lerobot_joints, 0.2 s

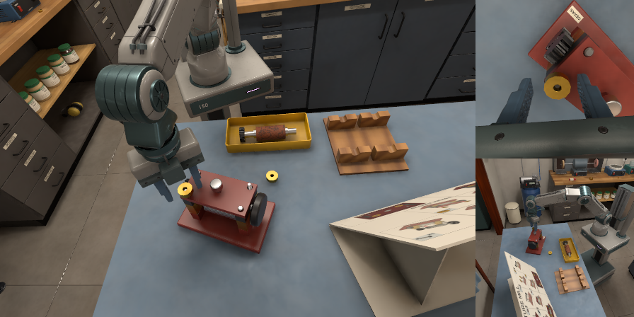R joints -4 42 -37 70 25 75 141, 641 -182 137, 1 -1 -100, -12 99 -1, 50. Torso joints 460. Camera 947 -119 548, -62 11 -77, 32 94 -12
{"j1.pos": -3.5, "j2.pos": 42.0, "j3.pos": -37.5, "j4.pos": 69.9, "j5.pos": 24.6, "j6.pos": 75.4, "j7.pos": 140.7, "grip.pos": 46, "t1.pos": 459.6}

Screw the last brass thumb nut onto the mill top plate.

{"j1.pos": -3.6, "j2.pos": 42.1, "j3.pos": -37.5, "j4.pos": 69.9, "j5.pos": 24.6, "j6.pos": 75.4, "j7.pos": 140.7, "grip.pos": 46, "t1.pos": 459.5}
